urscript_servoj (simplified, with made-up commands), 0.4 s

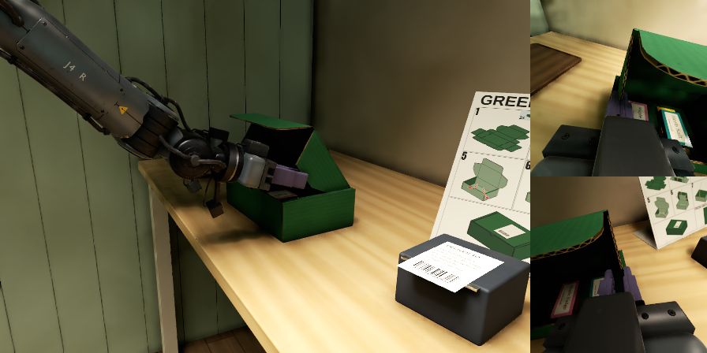R joints -26 -7 -14 78 17 20 -1, 377 -135 115, 95 -5 -31, -6 -100 -1, 20. L joints -19 -8 -24 67 30 21 4, 393 84 106, 95 7 -31, 8 -100 0, 3. Torso joints 671. Base. Camera -12 -736 322, 46 85 -28, 88 -48 0
right: servoj([-0.4543, -0.1195, -0.2472, 1.3529, 0.2974, 0.3484, -0.0253])
right: rq_move(201)
left: servoj([-0.3276, -0.1480, -0.4198, 1.1750, 0.5270, 0.3708, 0.0763])
left: rq_move(246)
set_torso([0.671])
set_base([0.000, 0.000, 0.0000])

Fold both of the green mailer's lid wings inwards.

right: servoj([-0.5374, 0.0292, -0.2315, 1.5266, 0.2351, 0.2320, -0.0269])
right: rq_move(98)
left: servoj([-0.3240, -0.1526, -0.4187, 1.1696, 0.5326, 0.3692, 0.0703])
left: rq_move(240)
